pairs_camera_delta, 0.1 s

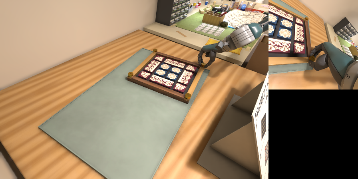R 363 -133 882, -6 73 68, -51 -61 61, 16, tips 16 32 124, 24 62 125, 7 64 125, -10 43 56, -22 42 51. Base. Camera 522, 3 -75 -66

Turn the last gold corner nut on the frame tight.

position x=+0 y=+0 z=+1 rotation rx=-0.3 ry=+16.0 rz=+13.3 grip=-15 thumb thumb_x=+0 thumb_y=+11 thumb_z=-3 index index_x=-1 index_y=-5 index_z=-2 middle middle_x=-1 middle_y=-5 middle_z=-2 ring ring_x=+0 ring_y=+0 ring_z=+0 little little_x=+0 little_y=+0 little_z=+0 | base forward=+0 left=+0 turn_left=+0.0
